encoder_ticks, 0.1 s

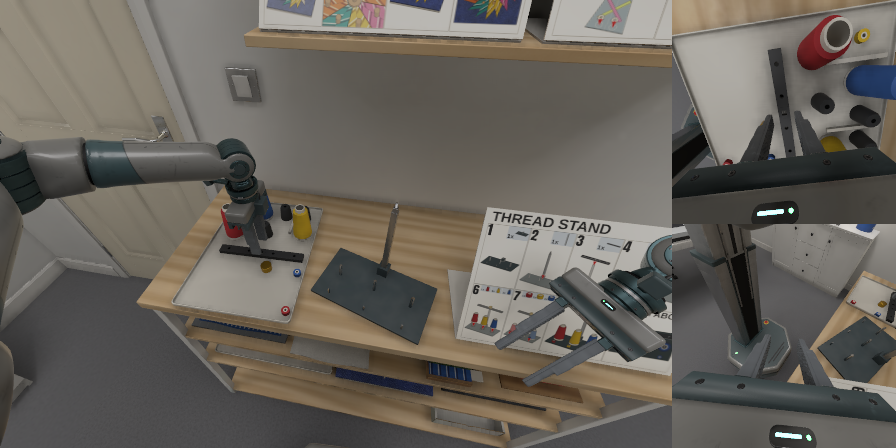R joints 95 80 -114 125 -48 65 -91, 332 -270 146, -35 69 -64, 89 45 0, 49. L joints 89 45 -104 100 86 -75 143, 610 266 55, 0 0 -100, 100 -5 0, 39. Torso joints 743. Base. Head 6 45. Camera 136 7 631, 70 7 -71, 10 -99 0
3127,2961,748,3473,1505,2784,1015,49,3059,2555,860,3185,3029,1194,3679,39,743,0,0,2048,2116,2560

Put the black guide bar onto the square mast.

3127,2960,748,3473,1505,2784,1016,49,3041,2552,857,3174,3016,1208,3675,39,743,0,0,2048,2116,2560
